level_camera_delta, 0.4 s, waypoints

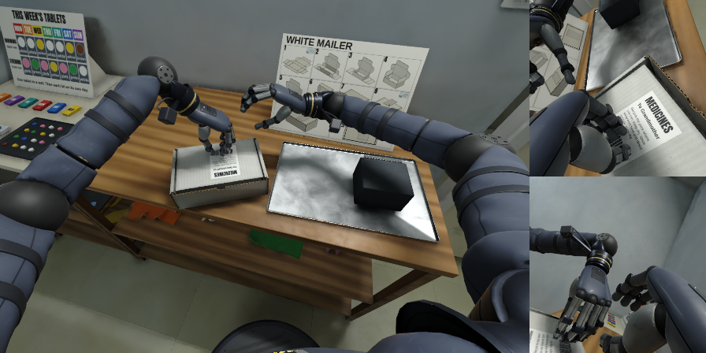R -31 345 491, -85 52 -11, -53 -85 7, 46, tips 15 17 124, 22 77 126, 4 78 125, -12 78 121, -28 80 109. L -127 419 441, -10 99 -3, -97 -10 -20, 11, tips 15 -34 124, 21 -59 125, 4 -60 126, -13 -60 122, -27 -62 109. Base. Head -14 50. Camera 517, 0 77 64, 100 0 0

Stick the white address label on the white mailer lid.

R508487493502502500504t500498500i500501500m500502500r500502500l500501500 L496516520500500500500t500500500i500499500m500501500r500500500l500500500 B500500500
